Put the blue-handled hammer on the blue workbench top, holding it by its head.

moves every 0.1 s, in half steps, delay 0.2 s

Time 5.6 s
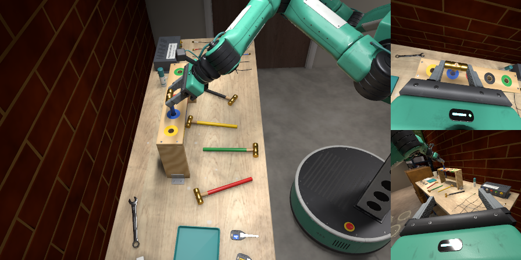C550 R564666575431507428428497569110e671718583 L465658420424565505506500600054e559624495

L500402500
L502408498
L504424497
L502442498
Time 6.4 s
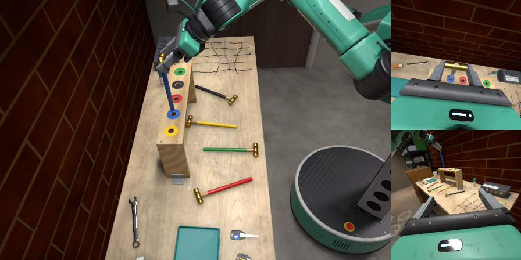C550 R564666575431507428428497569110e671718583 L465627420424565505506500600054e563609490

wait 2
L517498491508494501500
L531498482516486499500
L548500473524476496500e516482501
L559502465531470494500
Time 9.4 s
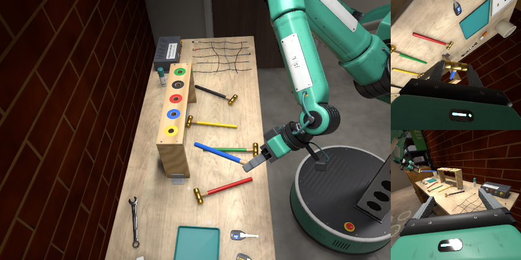C550 R564666574431507428428497569110e671718583 L521678365433574496448449432054e545590446

L509574482535458500500
L506574487534458498500
L502574489532458498500
L501574492531460501500
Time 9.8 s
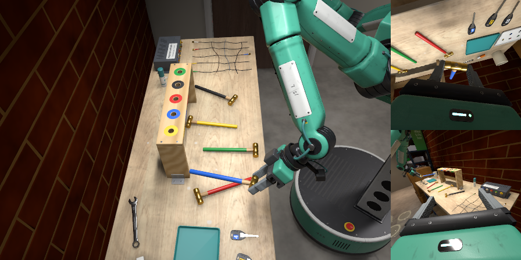C550 R564666574431507428428497569110e671717583 L523695360435576495473470408054e540593431

L499574494529464501500
L495572497524470500500e485526440
L494562499514482499500
L496548501506492501500
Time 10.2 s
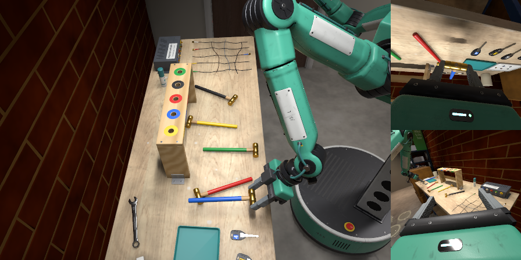C550 R564666574431507428428497569110e671717583 L523712358437577493503493400054e535598417

L498534500
L498524500500500500500
L500516500
L502512500
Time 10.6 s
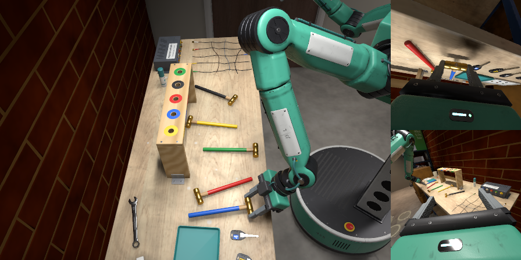C550 R564666574431507428428497569110e671718583 L521724358437578493512500401054e532604409

hold
hold
hold
hold
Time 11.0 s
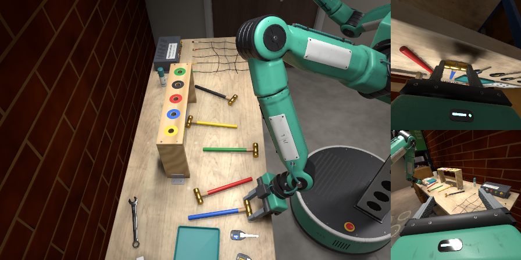C550 R564666574431507428428497569110e671718583 L520728358437578493511500401054e531607407

hold
L505496503
hold
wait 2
L502498500
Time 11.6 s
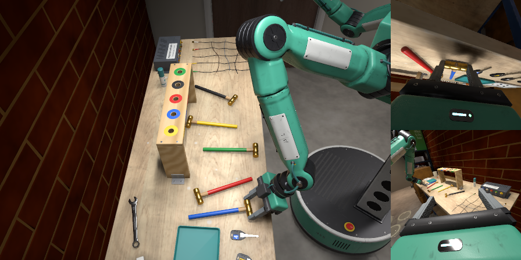C550 R564666574431507428428497569110e671718583 L521727359438578493511500401054e531607407

L502500500500500500518
hold
hold
hold
L502494500
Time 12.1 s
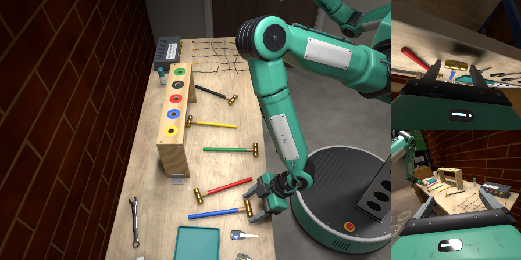C550 R564666574431507428428497569110e671718583 L521728359438578493511500401072e531607407

L502478500
L504458501
L508434501
L511414502
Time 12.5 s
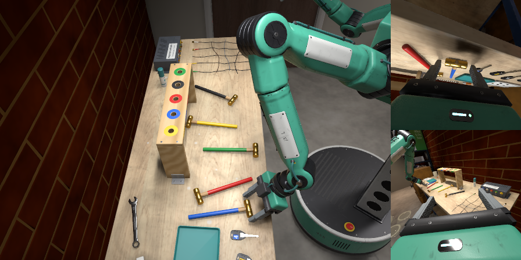C550 R564666574431507428428497569110e671718583 L520725359438578493511500401072e531606408

L514406501
L516408501e549436546
L514426501e543448537
L512446500e532464529
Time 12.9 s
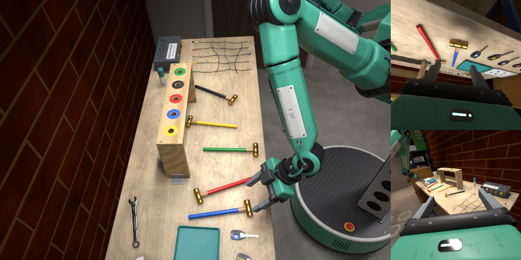C550 R564666575431507428428497569110e671718583 L523707359438578493511500401072e538594418

L508472501e517484517
L504490499
hold
hold
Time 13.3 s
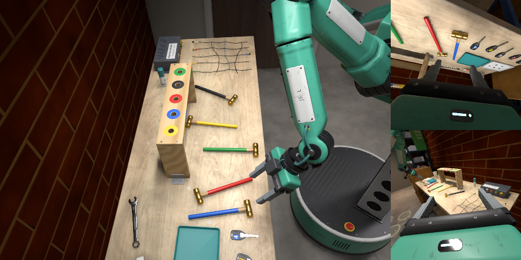C550 R564666574431507428428497569110e671717583 L525698359438578493511500401072e545585423

hold
hold
hold
hold
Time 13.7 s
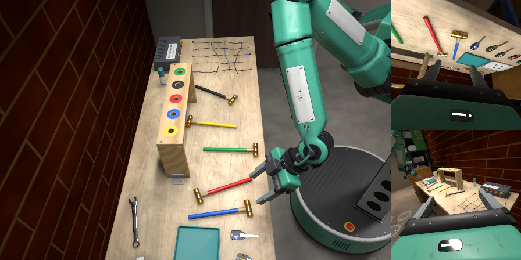C550 R564666574431507428428497569110e671717583 L525698359438578493511500401072e545585423

hold
hold
hold
hold
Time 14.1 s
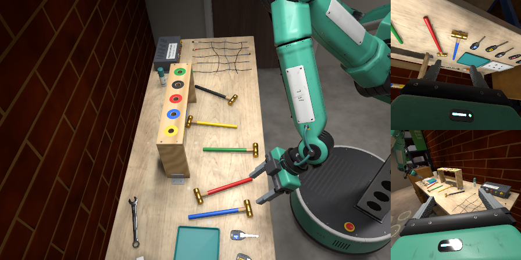C550 R564666574431507428428497569110e671717583 L525698359438578493511500401072e545585423

done
